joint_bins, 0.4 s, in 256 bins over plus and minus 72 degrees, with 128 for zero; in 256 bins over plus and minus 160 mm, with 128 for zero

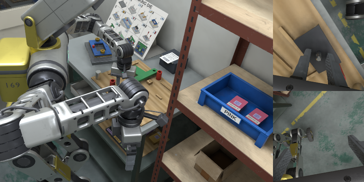R joints 25 120 -9 124 122 -89 25, 275 -375 317, 0 0 -100, 0 -100 0, 110. L joints 56 52 -72 122 68 -92 -43, 352 190 71, 0 0 -100, -94 33 0, 29. Torso joints 387. Base. Camera 153 -895 985, 19 74 -65, 98 -16 10

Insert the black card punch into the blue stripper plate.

128 128 128 128 128 128 128 255 127 128 127 127 127 129 128 68 128 128 128 128
